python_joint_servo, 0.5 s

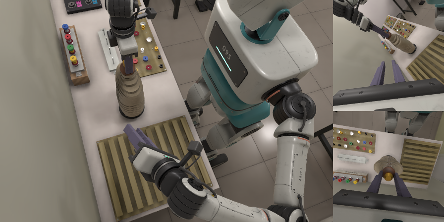R joints 113 33 -89 98 -69 101 -109, 431 -132 336, 0 1 -100, 7 100 1, 42. L joints 84 56 -59 95 -55 72 85, 500 125 404, 15 -82 -55, -62 35 -70, 25. Torso joints 364. Base. Camera 553 338 1057, -23 -33 -92, -92 39 8
right.servo_j([1.976, 0.582, -1.551, 1.706, -1.196, 1.755, -1.905])
right.gripper.move(0.042)
left.servo_j([1.460, 0.975, -1.024, 1.665, -0.968, 1.249, 1.477])
left.gripper.move(0.025)
torso.move(0.364)
base.move(0.000, 0.000, 0.000)

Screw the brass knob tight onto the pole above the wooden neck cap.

right.servo_j([1.969, 0.581, -1.543, 1.705, -1.200, 1.761, -2.043])
right.gripper.move(0.025)
